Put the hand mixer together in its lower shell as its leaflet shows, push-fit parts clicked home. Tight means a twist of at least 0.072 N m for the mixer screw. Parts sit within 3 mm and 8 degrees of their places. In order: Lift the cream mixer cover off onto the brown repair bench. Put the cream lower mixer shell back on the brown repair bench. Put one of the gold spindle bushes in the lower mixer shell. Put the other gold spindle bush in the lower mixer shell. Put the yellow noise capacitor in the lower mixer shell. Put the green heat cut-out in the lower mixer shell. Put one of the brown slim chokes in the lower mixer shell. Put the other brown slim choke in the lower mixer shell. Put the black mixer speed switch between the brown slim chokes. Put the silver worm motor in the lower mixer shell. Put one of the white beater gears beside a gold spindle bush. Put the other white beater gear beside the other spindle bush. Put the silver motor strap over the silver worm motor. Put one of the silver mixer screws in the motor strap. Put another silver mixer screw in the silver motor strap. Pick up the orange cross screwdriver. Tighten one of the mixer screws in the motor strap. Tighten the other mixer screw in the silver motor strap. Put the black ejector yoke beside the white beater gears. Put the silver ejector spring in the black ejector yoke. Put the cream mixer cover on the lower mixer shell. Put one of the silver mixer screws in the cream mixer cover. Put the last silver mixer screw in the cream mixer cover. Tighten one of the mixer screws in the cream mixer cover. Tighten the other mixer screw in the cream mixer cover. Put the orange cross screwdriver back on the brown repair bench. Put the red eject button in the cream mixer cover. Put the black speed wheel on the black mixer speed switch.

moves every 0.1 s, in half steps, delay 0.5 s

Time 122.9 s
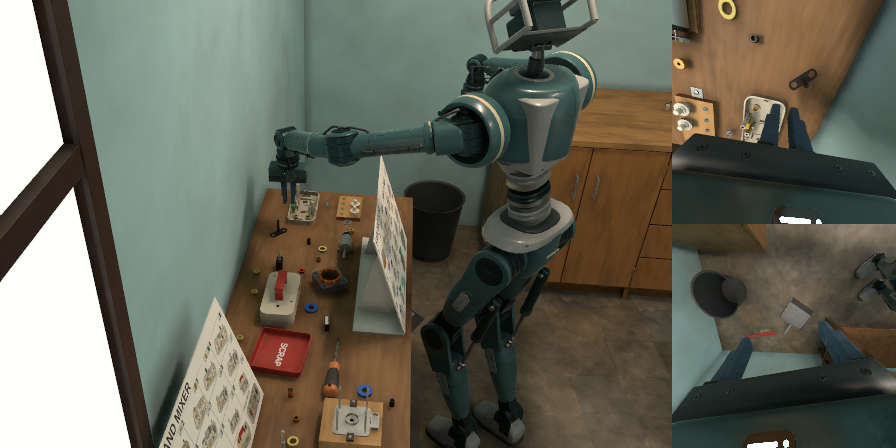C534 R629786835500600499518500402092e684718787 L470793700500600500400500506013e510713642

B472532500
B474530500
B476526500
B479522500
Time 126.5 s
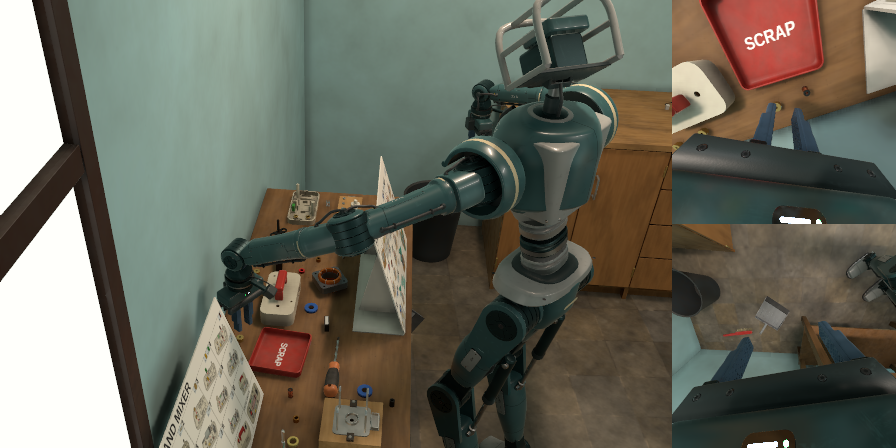C534 R625786781500600500519500402092e681718733 L450799568500600500437500422023e513710547

hold
hold
hold
hold
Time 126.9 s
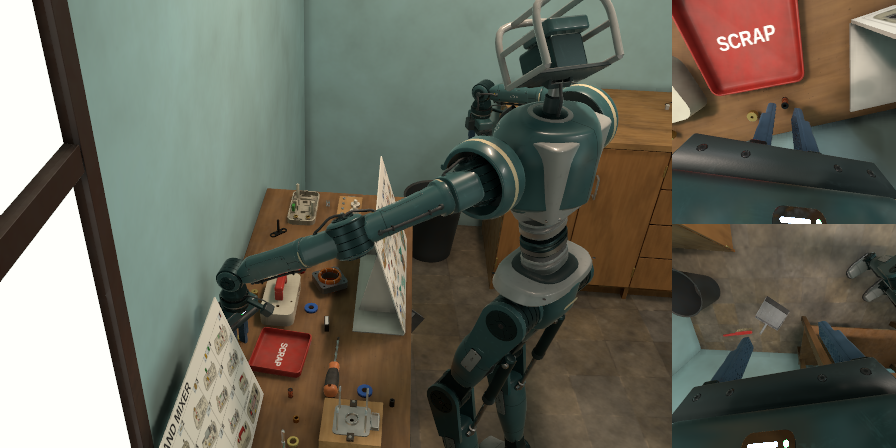C534 R625786781500600500519500402092e681718733 L448805560500600501444501417023e513714549

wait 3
L498514501
L496526502
L496528502
L498520501
L500514500
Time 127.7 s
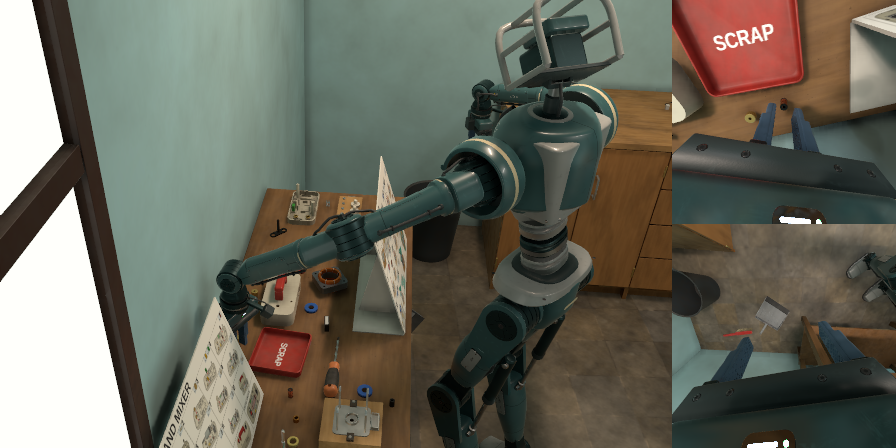C534 R625786781500600500519500402092e681718733 L448806560500600500444500417023e513715550

L498510501500500500477
hold
hold
hold
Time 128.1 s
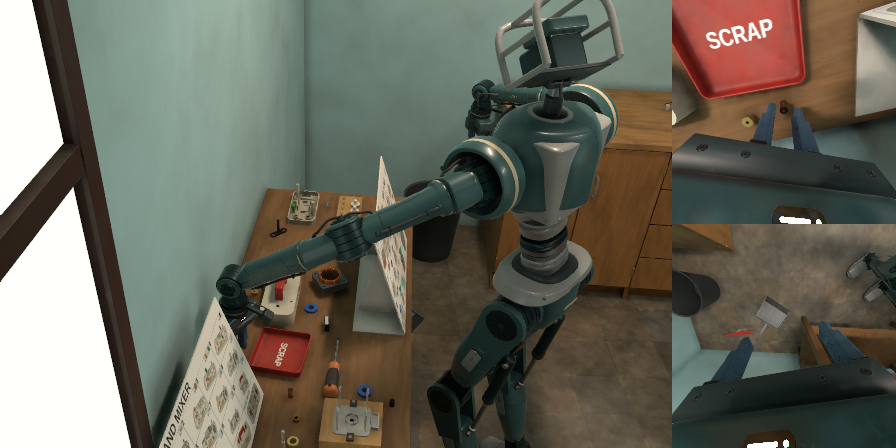C534 R625786781500600500519500402092e681718733 L447810560500600500444500417023e512718553

hold
hold
L500486500
L500468500
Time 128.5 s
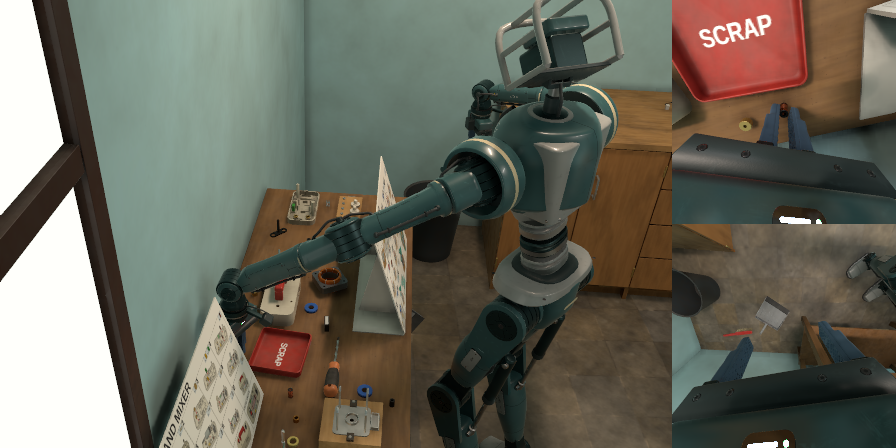C534 R625786781500600500519500402092e681718733 L447813560500600500444500417011e512720555

L499450498
L502436504502504499500
L512428527502518499500
L524430555500534500500
L533446580500548500500
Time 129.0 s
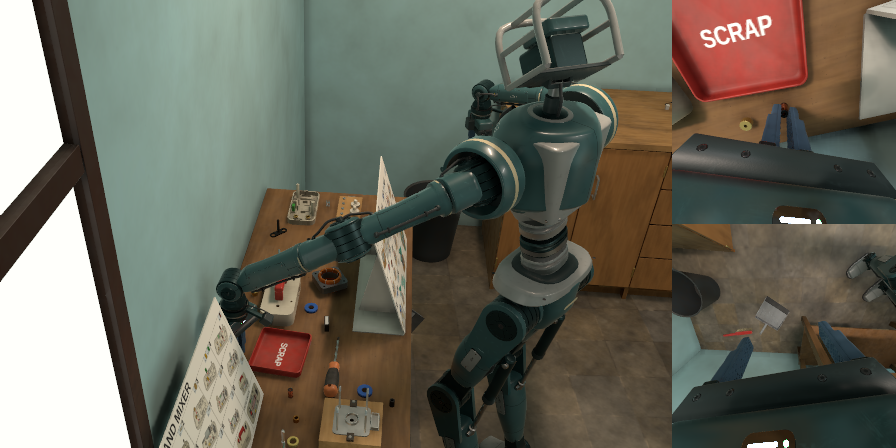C534 R625786781500600499519500402092e681718733 L447811560500600500444500417010e512719554

L537462595500558500500e496480500
L538474597500562500500e493486510
L539478594500564500500e493494514
L538482592500566500500e488498523
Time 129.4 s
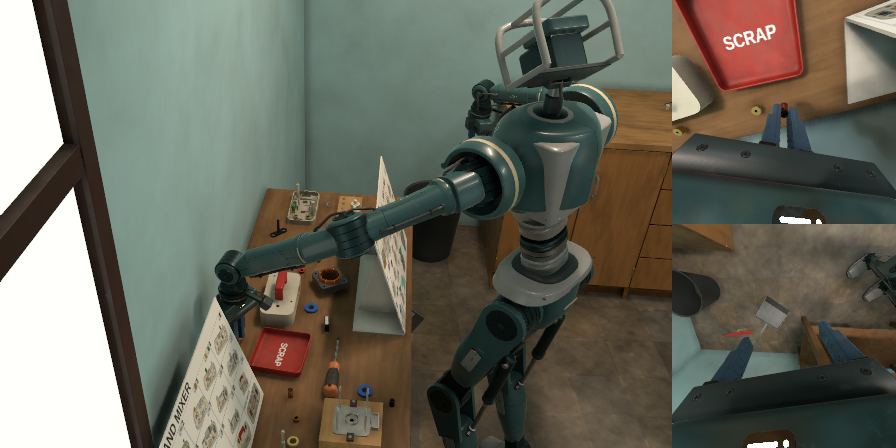C534 R625786781500600500519500402092e681718733 L448798563500600501439500421010e514710546

L536484591500566500500
L538486591500564500500
L538488592502564499500
L539490599502564499500
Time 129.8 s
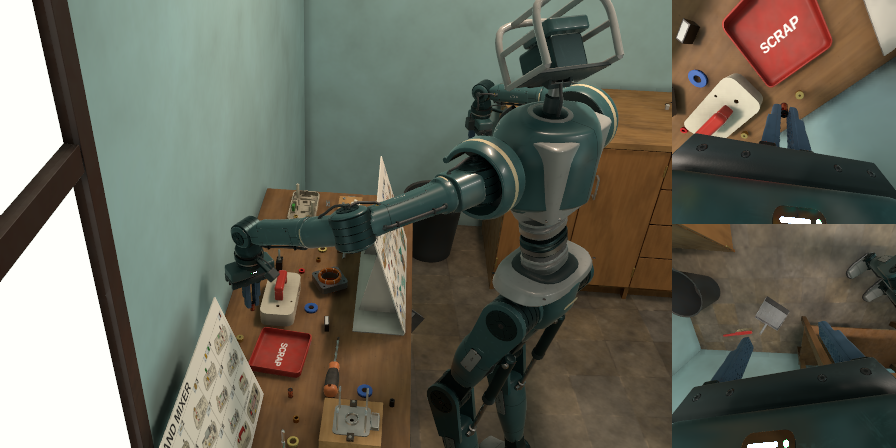C534 R625786781500600499519500402092e681718733 L456789582500600500412500452010e514705544

L540492600500560500500
L538498592500550500500
L532506578500538500500
L521514552500524500500
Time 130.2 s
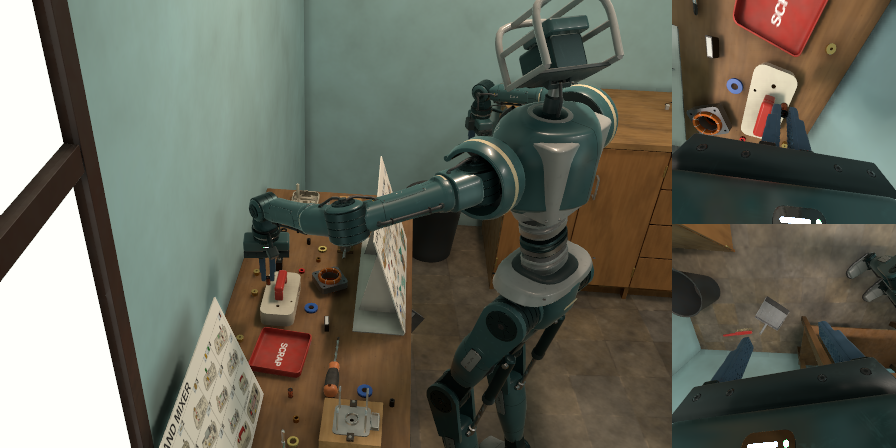C534 R625786781500600499519500402092e681718733 L464785603500600500400500501010e511705550

L513518529500512500500
L506512513
L501504502
hold
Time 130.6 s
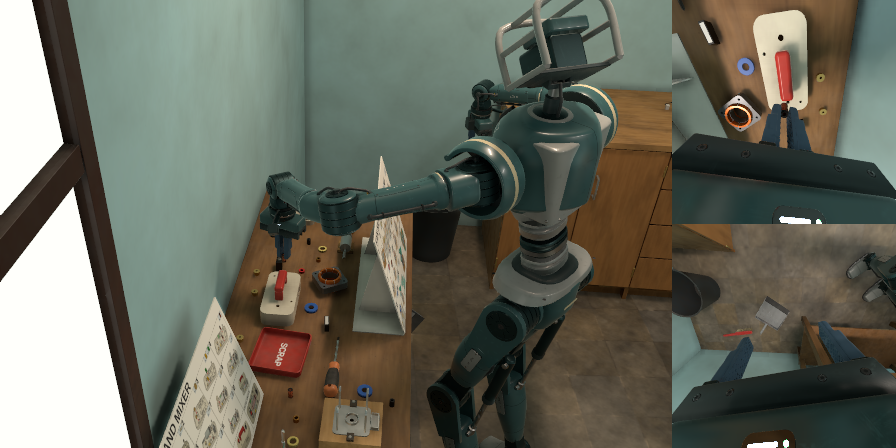C534 R625786781500600500519500402092e681718733 L473784624500600500411500545010e507707562

hold
L500500500
L500500500500502500500 B502497500
B506493500
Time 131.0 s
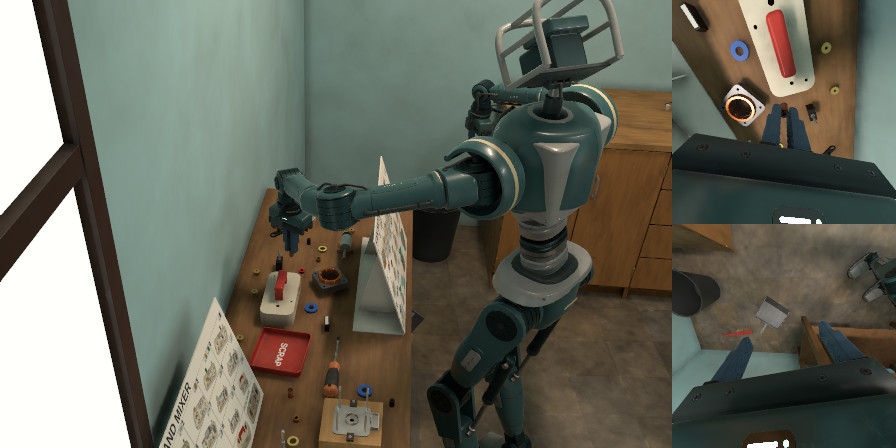C534 R625786781500600500519500402092e681718733 L476787633500600500417500555010e506709568

L501500502500500500500 B511488500
B516483500
B519479500
B522475500
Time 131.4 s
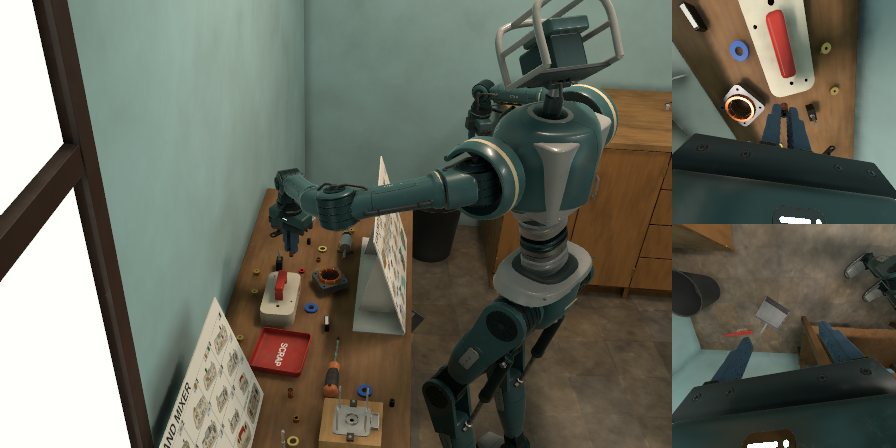C534 R625786781500600500519500402092e681718733 L476787632500600500417500555010e506709568

B525472500
B528469500
B530467500
B532465500
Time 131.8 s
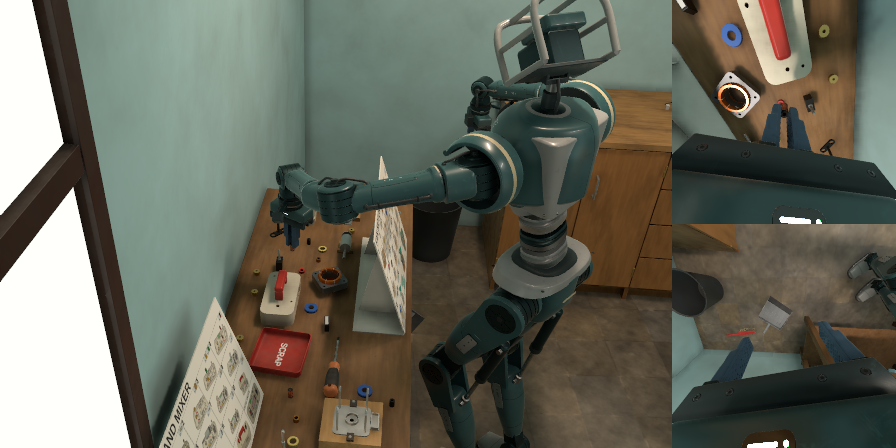C534 R625786789500600500519500402092e681718740 L476787641500600500417500556010e507709575

B533464500
B533464500
B532465500
B531466500
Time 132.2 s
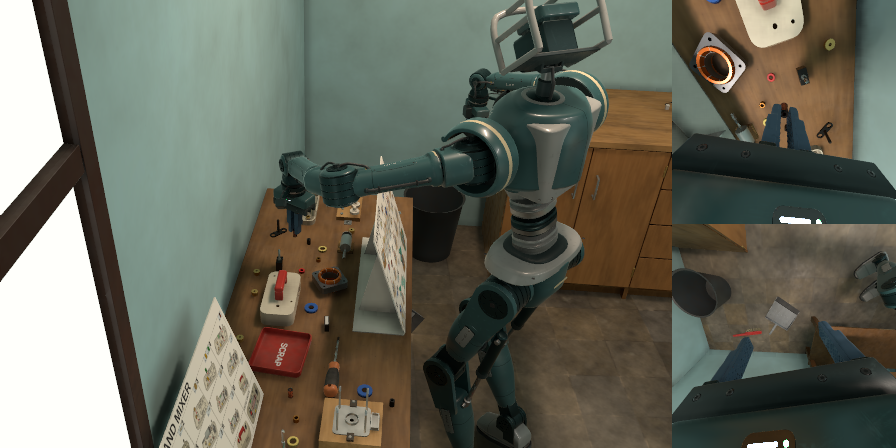C534 R626786807500600500519500402092e682718756 L477787658500600500417500556010e508709591

B529467500
B528469500
B525472500
B522476500
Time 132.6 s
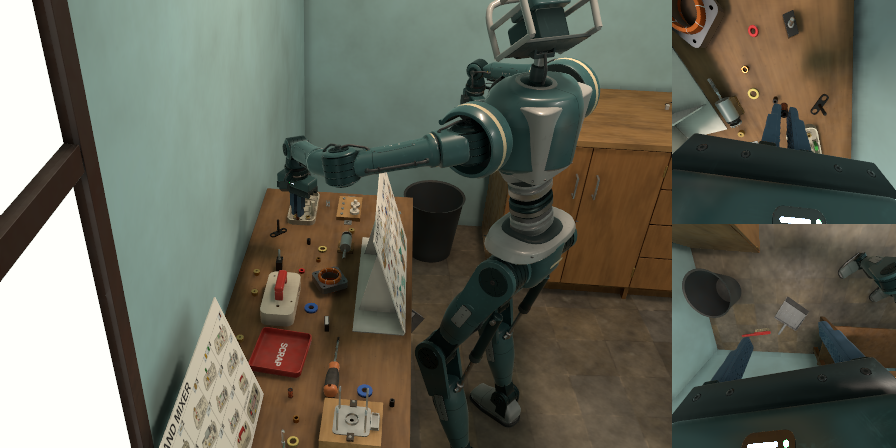C534 R627786828500600499519500402092e683718778 L478787680500600500417500556010e509709613

B518480501
B515484501
B511488500
B506493499
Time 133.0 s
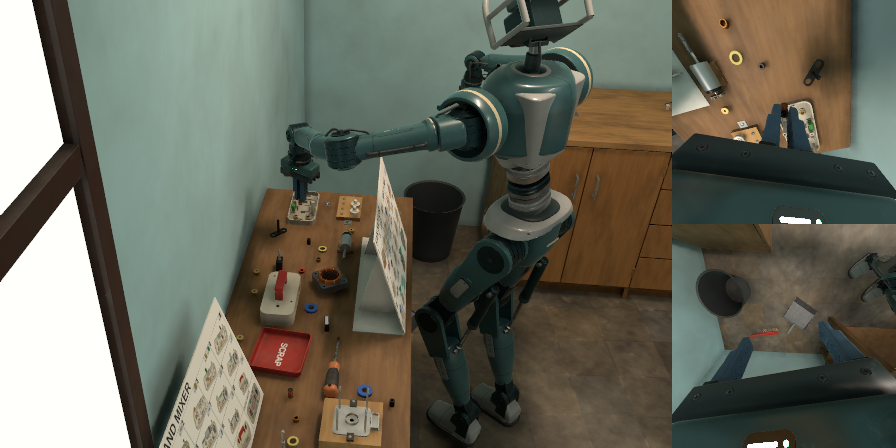C534 R628786848500600499519499402092e684718798 L479787699500600500417500556010e510709633

hold
hold
hold
hold
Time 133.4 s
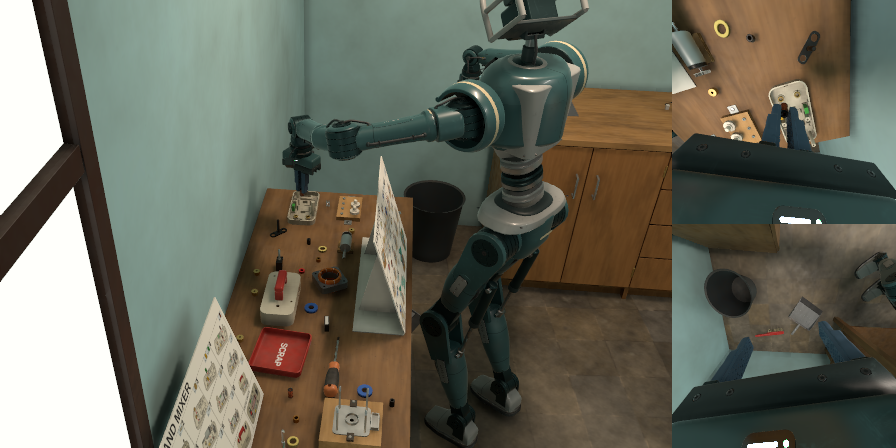C534 R628786859500600499519499402092e684718810 L480787710500600500417500556010e510709645

hold
hold
L500486500
L502472504
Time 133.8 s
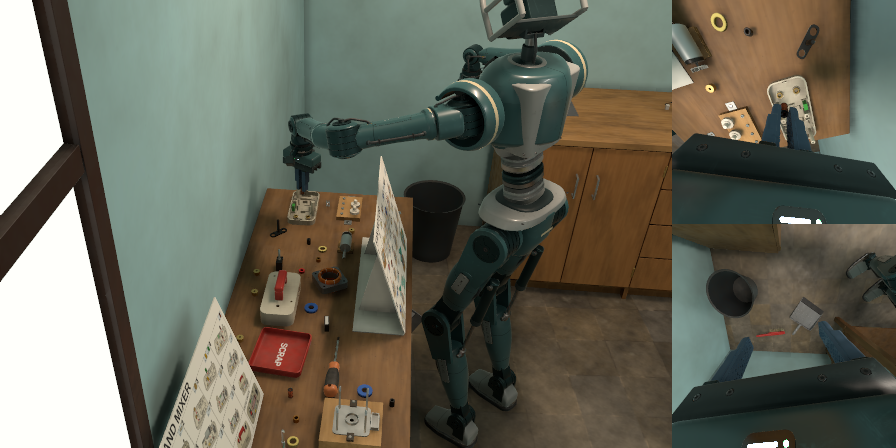C534 R629786860500600500519500402092e685718813 L480787712500600500417500556010e510709647

L508476523
L514492546
L520518570
L526540585
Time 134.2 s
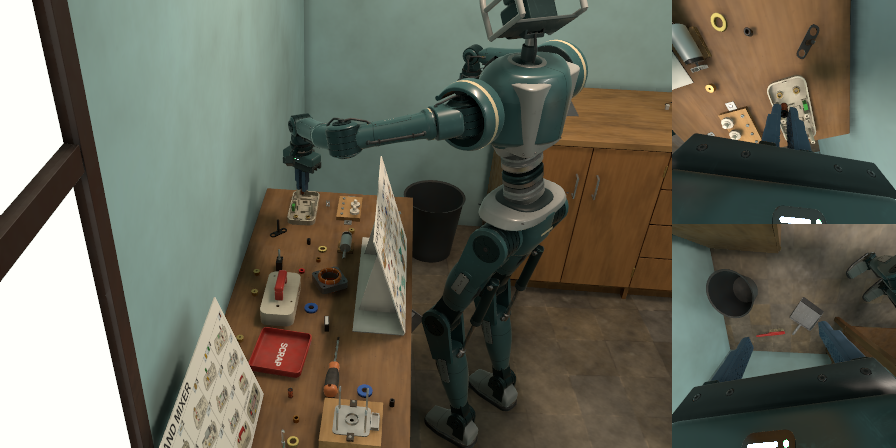C534 R629786860500600500519500402092e685718813 L480786712500600500417500556010e510709647

L528558584
L524566575
L517566549
L509560526
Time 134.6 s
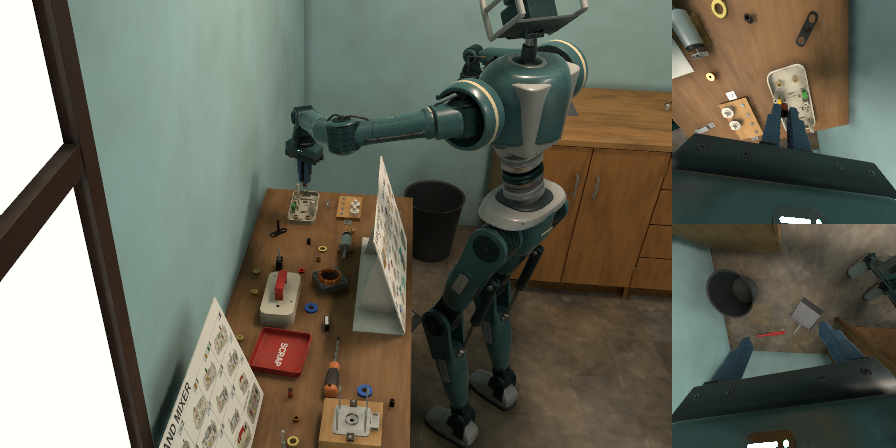C534 R629786860500600500519500402092e685718813 L482783719500600500417500556010e510708651

L502544510501502502500
L500526504
L500514500500500500500
hold
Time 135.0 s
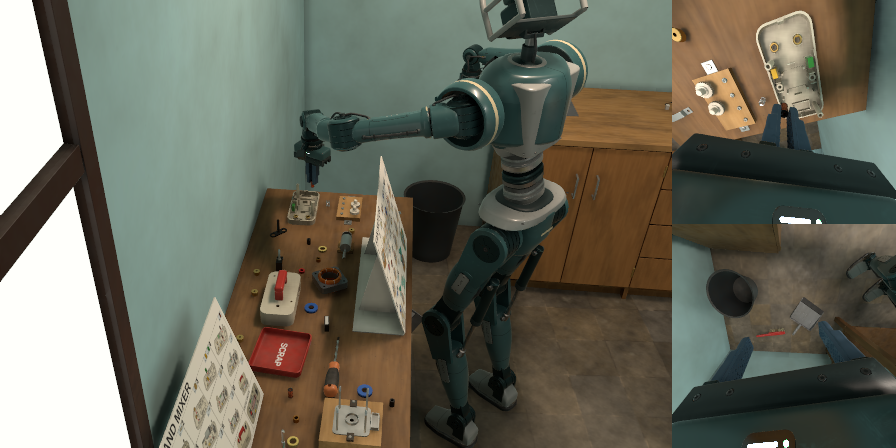C534 R629786861500600500519500402092e685718813 L488796736501600500417501556010e511715669

L500502500
hold
hold
hold
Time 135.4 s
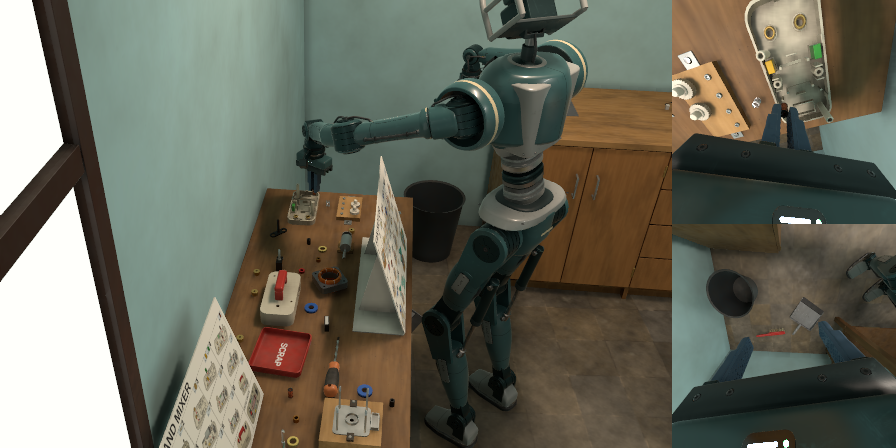C534 R629786860500600500519500402092e685718813 L488804739500600500417500556010e514720674

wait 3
L500502500
L501506497
L501508497
L501510497
L500510500
L500508500
L502508499
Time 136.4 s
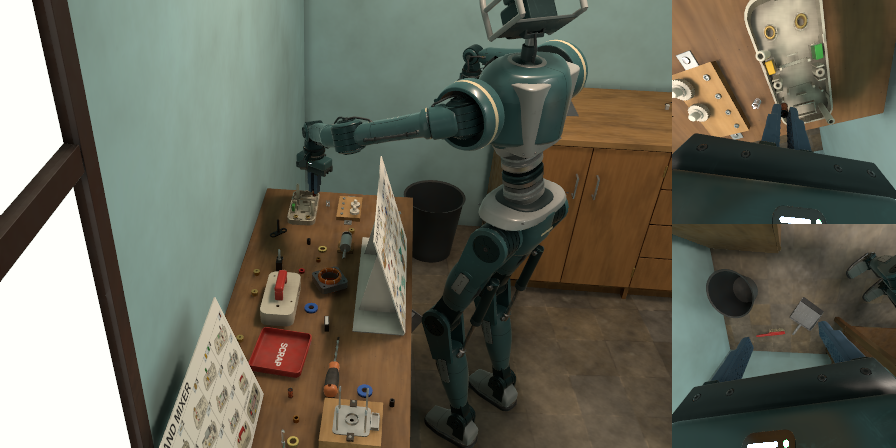C534 R629786860500600500519500402092e685718813 L488805738500600500417500556010e514721675

L502510499
L500510500
L498508501
L500508500
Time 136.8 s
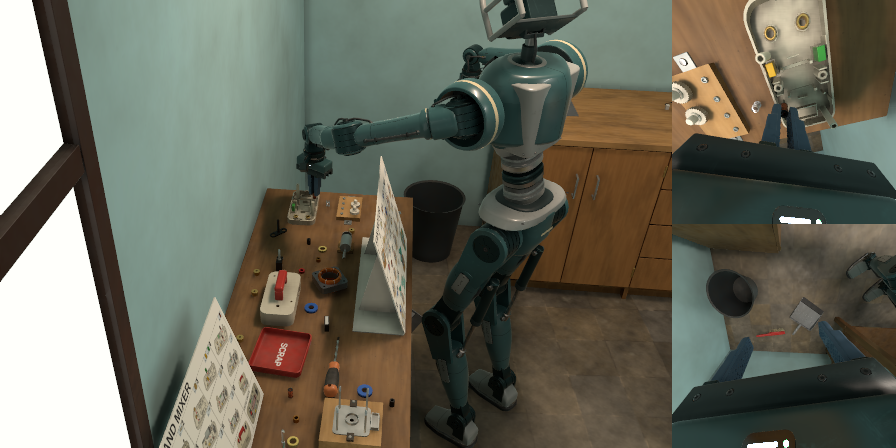C534 R629786860500600500519500402092e685718813 L488807738500600500417500556010e514722675

L500508500
L500508500
L500508500
L500510500
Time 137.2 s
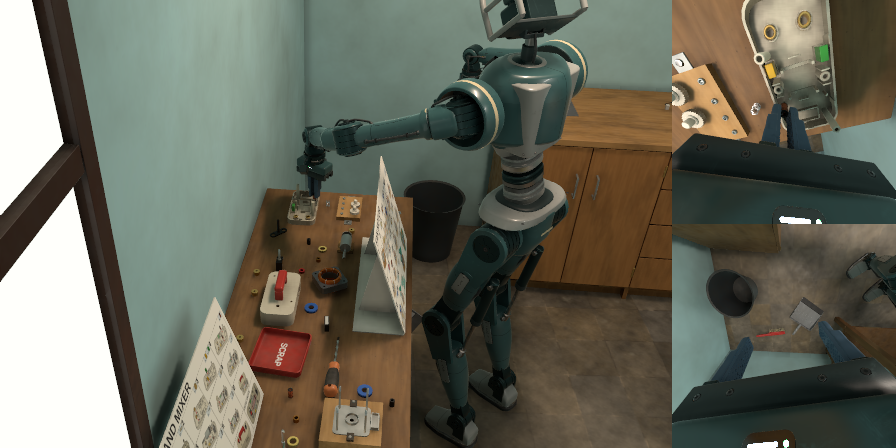C534 R629786860500600500519500402092e685718813 L489809738500600500417500556010e515723675

L500510500
L500506500
L500500500
hold
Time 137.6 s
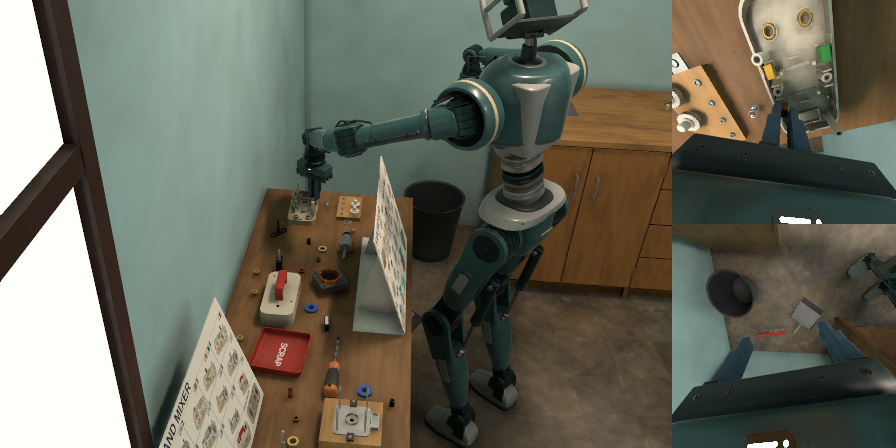C534 R629786860500600500519500402092e685718813 L489811738500600500417500556010e515724676

hold
hold
hold
hold
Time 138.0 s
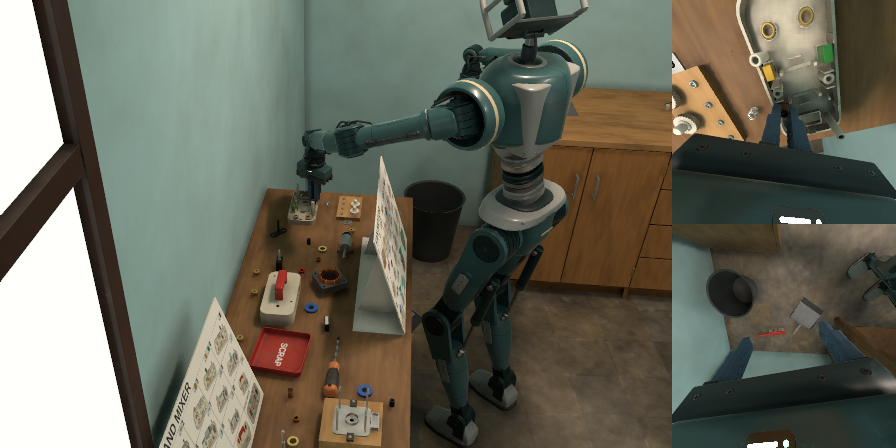C534 R629786860500600500519500402092e685718813 L488812738500600500417500556010e516725677

R492496492 L500500500500500500510
R484492483 L500500500500500500506
R473492473
R462496462 L500498500
R454500455 L500486500
R453502453502500499500 L500470500
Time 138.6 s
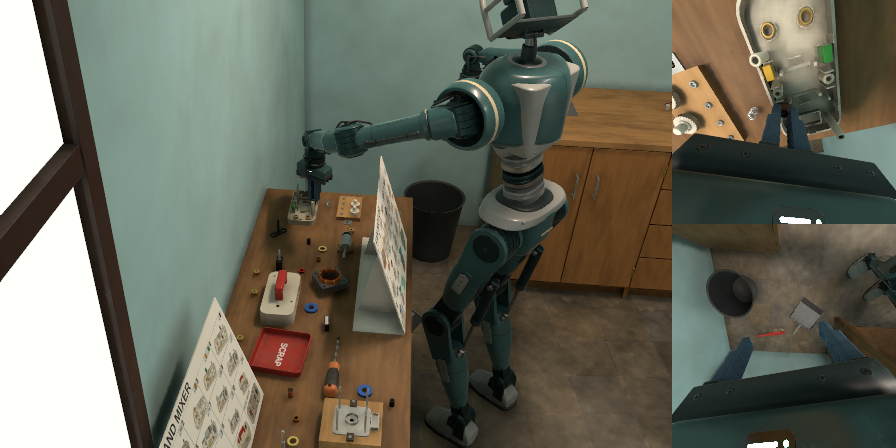C534 R629786860500600499519500402092e685718813 L488812738500600500417500556010e516724677

R463506461 L499452498
R479508477 L499434498
R491506489 L502414499
L501400497
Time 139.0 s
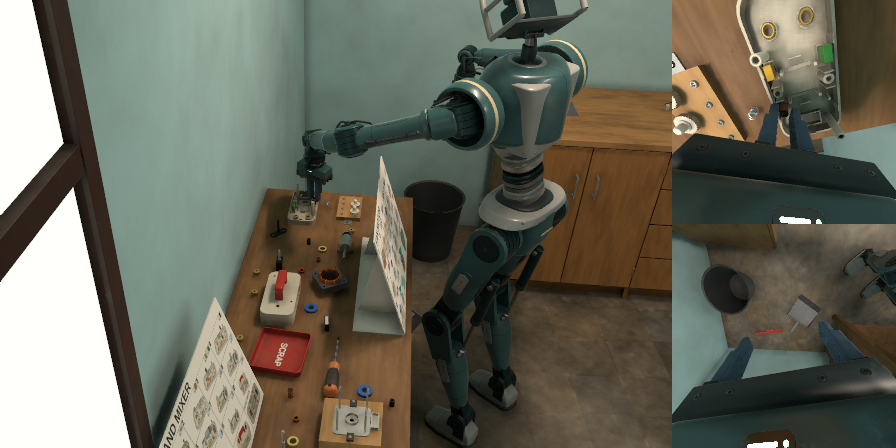C534 R622785853500600500519500402092e684718813 L489812738500600500417500556016e516724677

L502392495
L503388492
L505388487
L506390484
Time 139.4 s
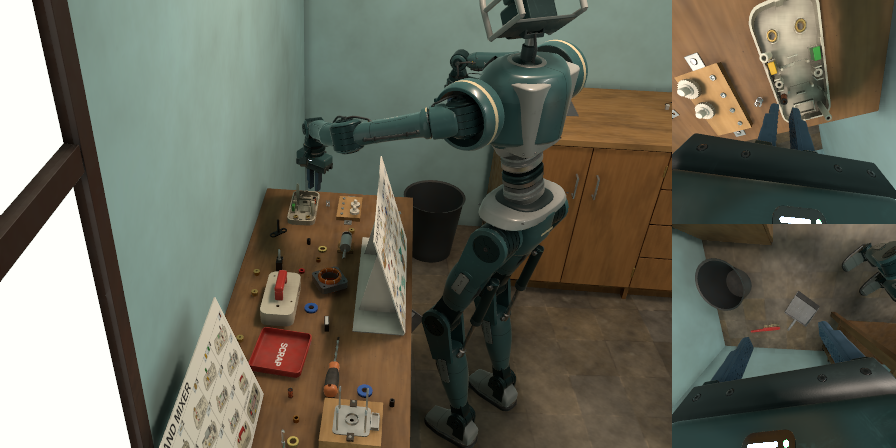C534 R615786846500600500519500402092e681720813 L489799738500600500417500556016e513719673

L508390483
L509388481
L510390478e500452476
L511394475
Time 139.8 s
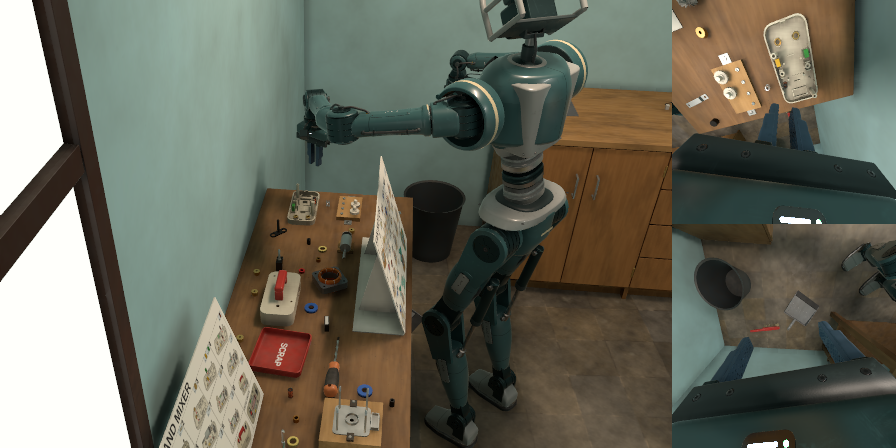C534 R615786846500600500519500402092e681720813 L489775737500600500417499556016e510709666

L511404475
L510420478
L510444483
L507468486
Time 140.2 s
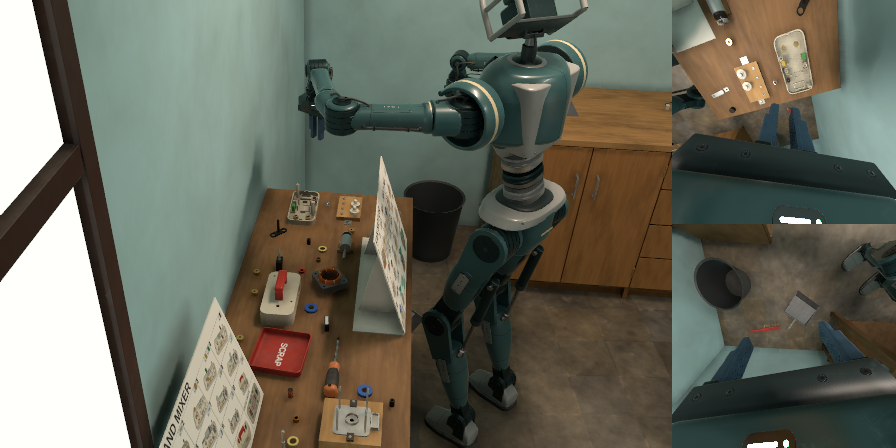C534 R615786846500600500519500402092e681720813 L491750732500600501417500556016e509699660

L503486492
hold
hold
hold
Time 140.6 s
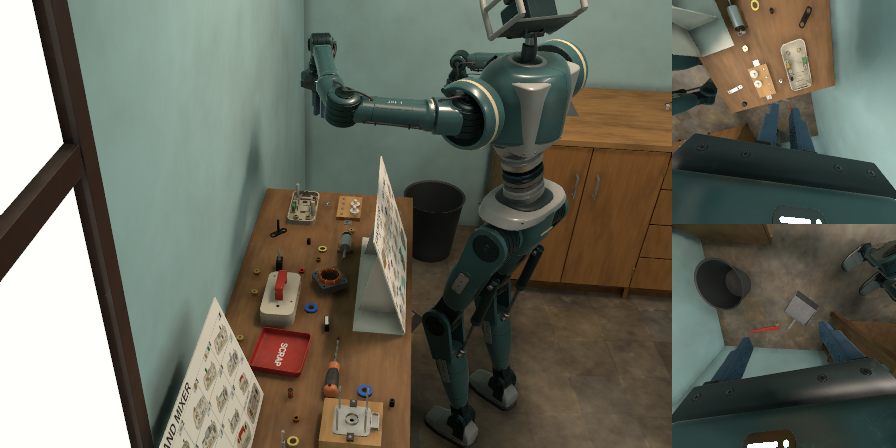C534 R615786846500600500519500402092e681720813 L494730727500600501417500556016e509690656

B500500504
B500500511
B500500519
B500500526
B500500534
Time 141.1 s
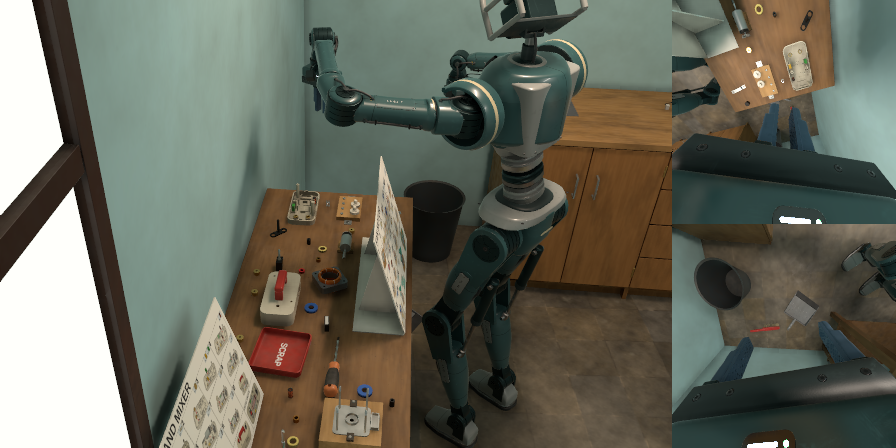C534 R615786846500600500519500402092e681720813 L494727726500600500417500556016e509689655

B500500541
B500500547
B500500553
B500500559
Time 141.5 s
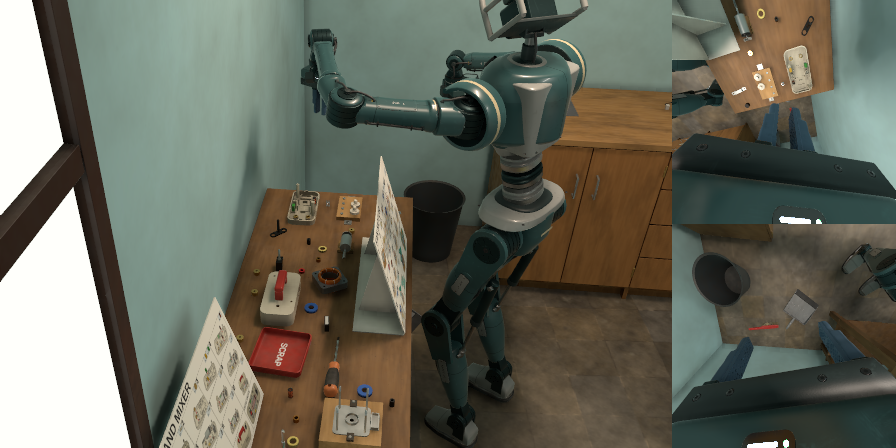C534 R610786845500600500522500402092e677720814 L493727722500600500415500553016e511689651

B500500564
B500500568
B500500572
B500500575
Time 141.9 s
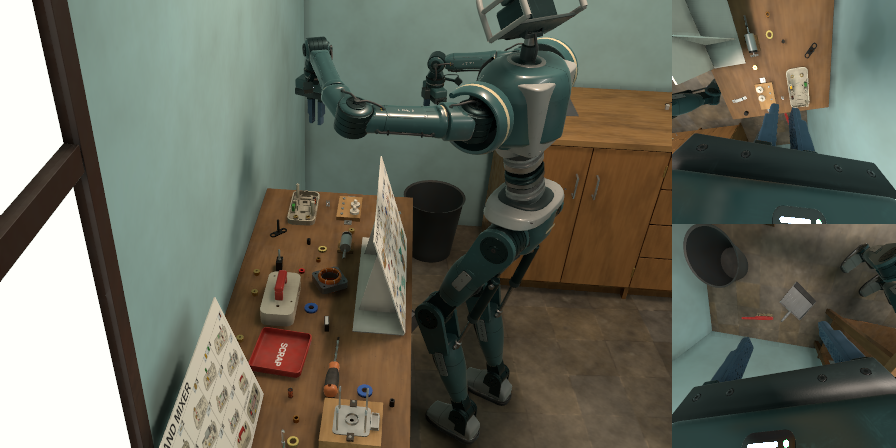C534 R591786841500600500534500406092e662720818 L491727704500600500410500543016e516689635

B500500578
B500500580
B500500581
B500500582
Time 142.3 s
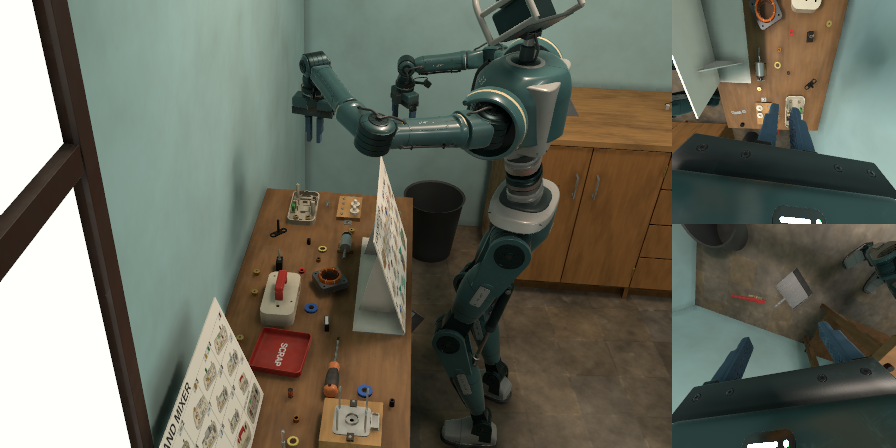C534 R562786829500600500551500414092e636720821 L491727675500600500403500524016e529689613

B500500580
B500500579
B500500577
B500500575
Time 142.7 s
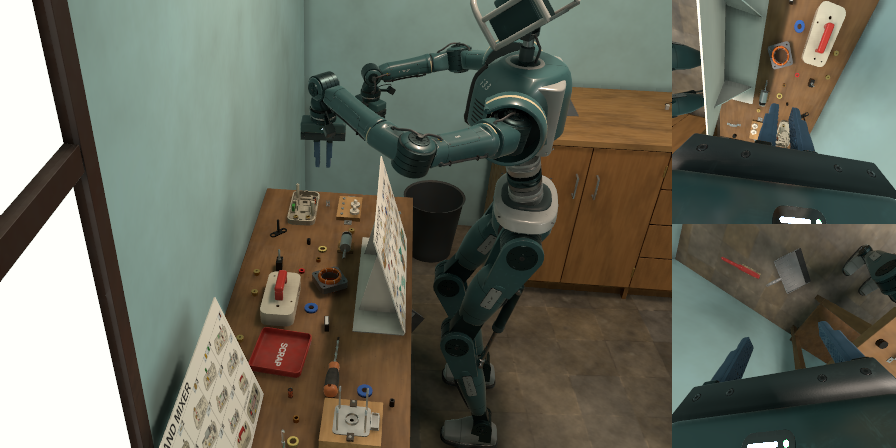C534 R531786808500600500570500429092e605720817 L499727641500600501400500500016e551689590

B500500572
B500500567
B500500562
B500500557
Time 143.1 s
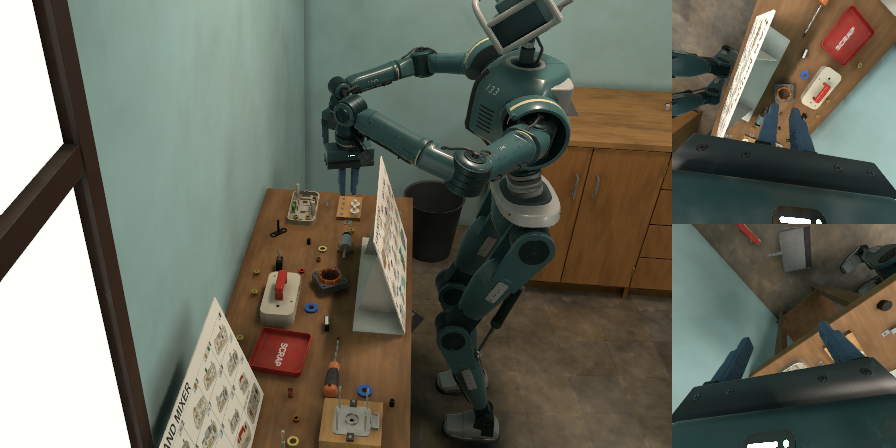C534 R505786778500600500586500449092e574720805 L515727608500600501403500475016e579689572

L500500500 B500500552
B500500546
B500500539
B500500532
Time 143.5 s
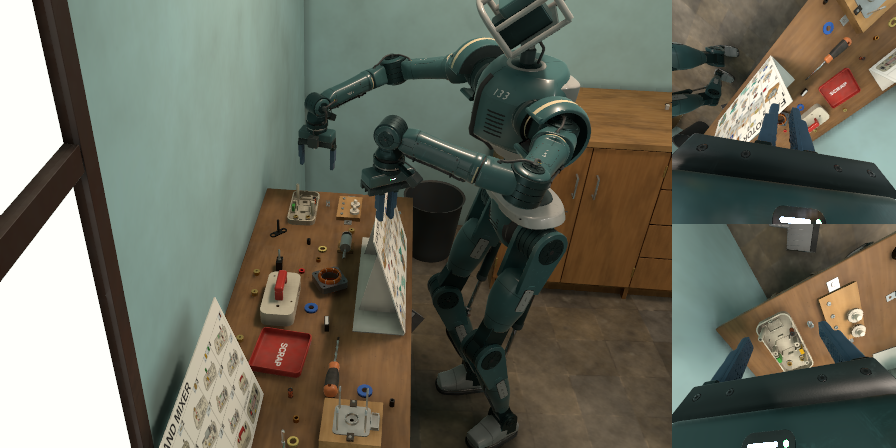C534 R489786747500600500595500469092e550720789 L537727584500600501411500454016e607689562

B500500524
B500500517
B500500509
hold
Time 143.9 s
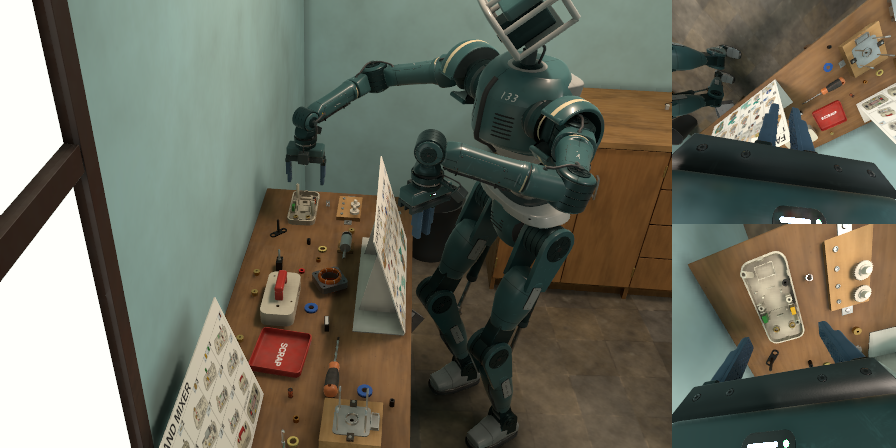C534 R482786722500600500599500485092e535720774 L555727569500600501420500441016e628689559

B502503500
B504506500
B506509500
B508511500
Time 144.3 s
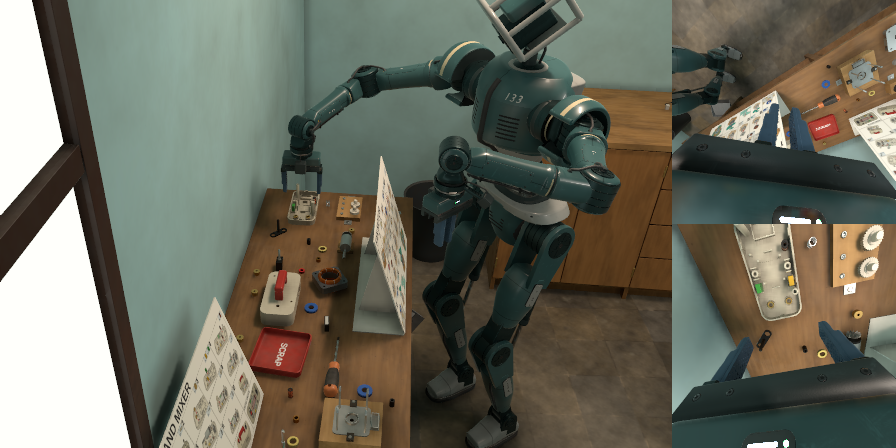C534 R480786710500600500600500493092e529720765 L565727563500600501425500434016e638689559

B511514500
B513518500
B514521501
B515523501
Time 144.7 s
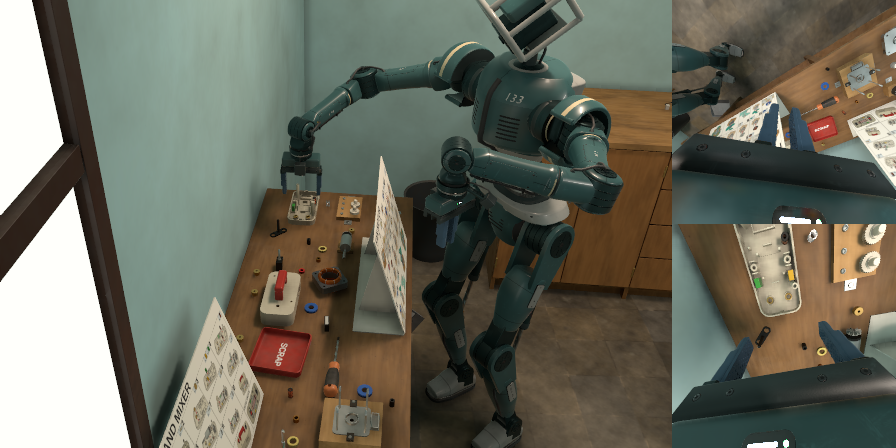C534 R480786708500600500600500493092e529720763 L566727561500600500425500434016e639689558

B517525500
B520527500
B521529500
B522531500
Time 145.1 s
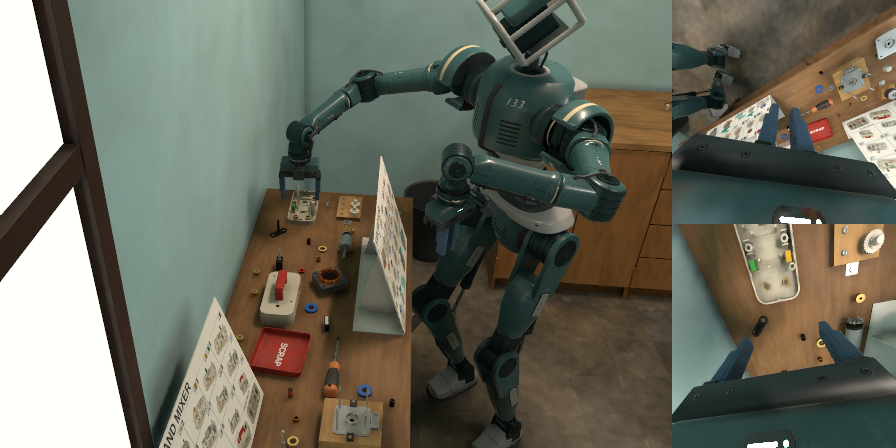C534 R479786700500600500600500493092e528720756 L565727554500600500425500434016e638689550

B523533500
B525534501
B525536501
B526537500
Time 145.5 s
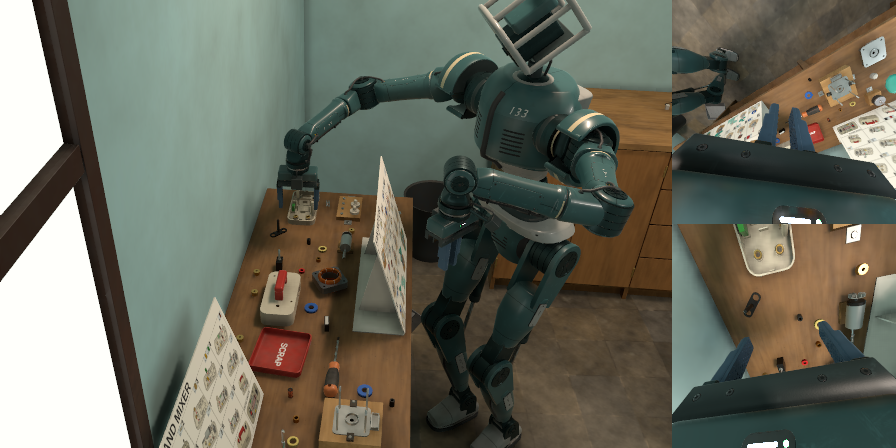C534 R478786687500600500600500494092e527720742 L564727540500600500425500434016e637689537

B527538500
B527538500
B527538501
B527538501
